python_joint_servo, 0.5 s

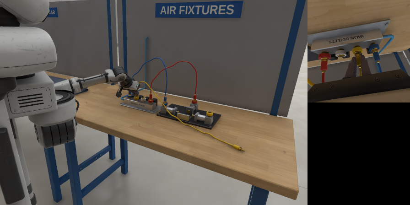R joints -91 89 80 101 -60 -64 -44, 765 415 92, 64 36 -67, -50 87 -1, 14. Torso joints 558. Camera 156 -655 490, 54 77 -35, 83 -56 2
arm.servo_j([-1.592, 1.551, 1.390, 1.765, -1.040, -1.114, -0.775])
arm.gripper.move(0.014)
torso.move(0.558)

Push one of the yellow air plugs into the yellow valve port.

arm.servo_j([-1.592, 1.535, 1.433, 1.762, -1.017, -1.086, -0.789])
arm.gripper.move(0.000)
torso.move(0.556)
